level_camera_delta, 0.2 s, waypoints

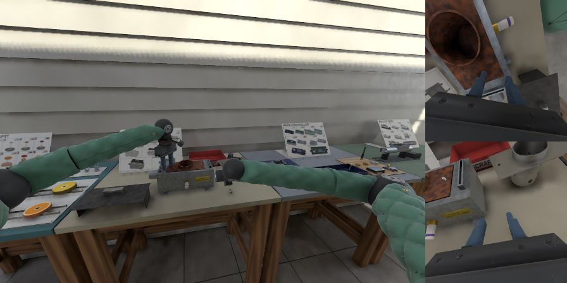R 55 414 645, -13 67 73, 99 1 16, 45. L -238 356 677, 0 100 0, -43 0 -90, 40. Base. Camera 496, 0 31 95, 100 0 0

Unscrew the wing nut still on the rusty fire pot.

R500500500 L507500517500500500501 B500500500
